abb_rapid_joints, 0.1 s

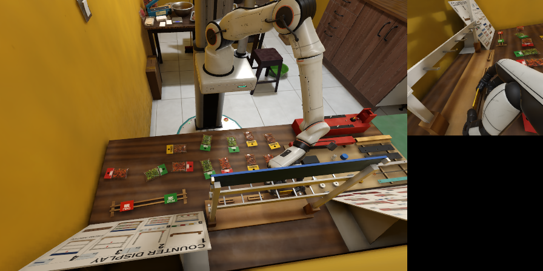R joints -32 56 93 119 -67 41, 736 155 33, 73 -3 -69, -4 -100 0, 28, tips 23 32 155, 23 101 157, 9 63 97, -14 58 86, -31 57 78. Torso joints 573. Base. Camera 940 -200 743, -60 9 -79, 13 99 1
MoveAbsJ [-31.5,56.0,92.6,119.3,-66.7,40.9], vmax, fine, tool0;
g_MoveTo 28.3;
Set_thumb [23.0,31.9,155.4];
Set_index [23.3,100.5,156.7];
Set_middle [9.2,62.5,96.8];
Set_ring [-14.0,58.3,86.3];
Set_little [-30.5,56.6,78.2];
Set_torso [573.5];
Set_base [0.0,0.0,0.0];

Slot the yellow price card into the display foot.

MoveAbsJ [-31.6,55.6,93.1,119.3,-66.7,41.1], vmax, fine, tool0;
g_MoveTo 30.0;
Set_thumb [22.0,31.0,159.4];
Set_index [23.3,102.5,158.7];
Set_middle [9.2,62.6,96.8];
Set_ring [-13.8,58.3,86.2];
Set_little [-30.0,56.5,78.2];
Set_base [0.0,-0.1,0.0];
